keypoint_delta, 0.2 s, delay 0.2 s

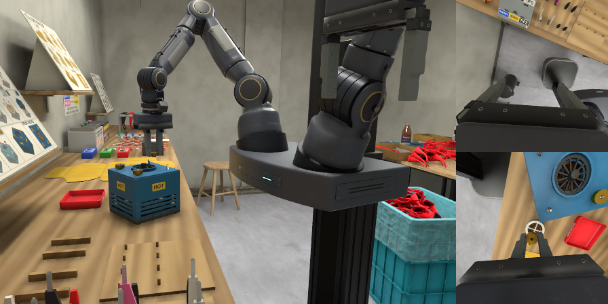R -228 187 1046, 0 100 -1, -80 0 -59, 23. L 171 -6 435, 0 100 0, -47 0 88, 110. Base. Camera 337, 0 17 99, 100 -2 0

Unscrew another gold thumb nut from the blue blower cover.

R502526525493500486506500518 L500500500500500500500500500 B500500500
